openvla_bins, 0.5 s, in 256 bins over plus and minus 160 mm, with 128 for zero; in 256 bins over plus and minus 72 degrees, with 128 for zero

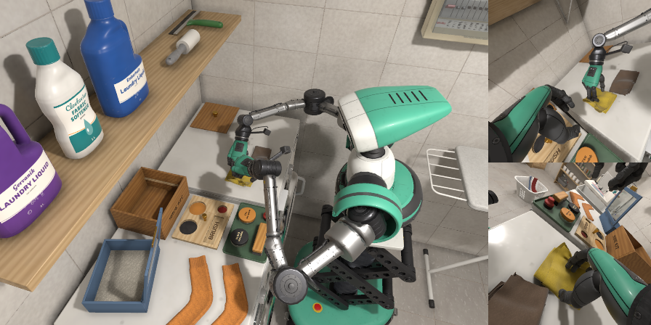R -14 37 1427, -3 75 66, -26 63 -73, 44, tips 15 18 124, 24 77 125, 6 77 125, -10 40 66, -22 39 59. L 11 45 1185, 0 52 85, 69 62 -38, 36, tips 15 -21 124, 24 -72 126, 7 -72 125, -10 -41 66, -21 -39 60. Base. Camera 1043, 0 -71 -70

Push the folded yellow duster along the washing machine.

127 132 124 129 128 127 220 128 119 127 128 133 128 128 132 128 128 128 128 128 128 128 128 128 128 128 128 128 95 128 128 128 128 128 128 128 128 128 128 128 128 128 128 128 128 128 128
